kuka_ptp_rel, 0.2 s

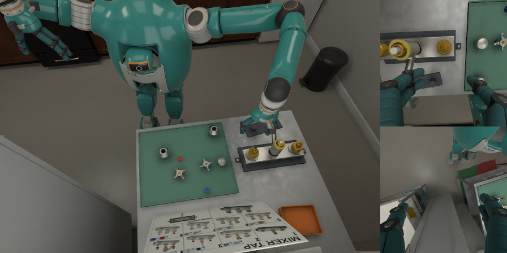R joints 120 86 -65 117 132 -110 -24, 289 -247 389, 0 0 -100, 0 100 0, 126, tips 0 -75 146, 12 74 147, -12 74 147. L joints 74 107 -73 104 -75 79 -65, 365 497 153, 2 -1 -100, 17 -98 1, 78, tips 0 52 146, 12 -43 147, -12 -42 147. Torso joints 485. Base. Camera 795 306 877, -50 -7 -86, -13 99 -1

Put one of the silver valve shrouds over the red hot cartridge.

L: PTP_REL {A1 -1.06, A2 -0.11, A3 0.25, A4 6.80, A5 -1.40, A6 -2.44, A7 11.24}
L: GRIP(65.4)
L: SET_thumb({thumb_x 0.0, thumb_y -5.3, thumb_z 0.0})
L: SET_index({index_x 0.0, index_y -0.8, index_z 0.0})
L: SET_middle({middle_x 0.0, middle_y -0.1, middle_z 0.0})
